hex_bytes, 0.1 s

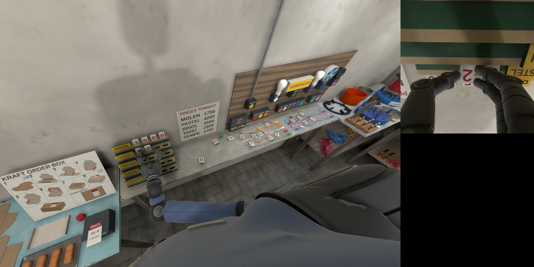R -325 694 471, -37 -4 93, -93 -5 -37, 28, tips 0 -26 176, 15 25 177, -15 25 177. Base. Head -21 49. Camera 885, 0 75 66, 100 0 0

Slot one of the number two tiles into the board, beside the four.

807802801800800800E878007B181C80084281980083C813800800800800800
